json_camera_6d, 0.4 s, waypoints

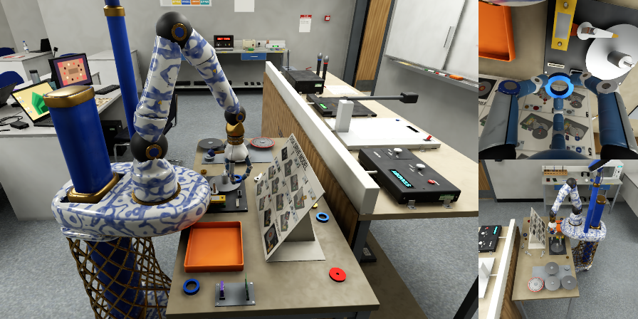R -12 69 1092, 1 89 46, 31 -44 84, 39, tips 0 -26 146, 25 15 146, -24 14 146. Base. Camera 1512, 0 -88 -47
{"arm": {"position": [-0.012, 0.069, 1.092], "rotation": [-0.950, -0.136, 0.280, 0.311, -0.438, 0.843], "gripper": 0.039, "thumb": [0.000, -0.026, 0.146], "index": [0.025, 0.015, 0.146], "middle": [-0.024, 0.014, 0.146]}, "base": [0.000, 0.000, 0.000]}

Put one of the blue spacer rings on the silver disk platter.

{"arm": {"position": [-0.061, 0.024, 1.223], "rotation": [-0.955, -0.138, 0.263, 0.297, -0.456, 0.839], "gripper": 0.025, "thumb": [0.000, -0.016, 0.143], "index": [0.013, 0.008, 0.141], "middle": [-0.012, 0.006, 0.141]}, "base": [0.000, 0.000, 0.000]}
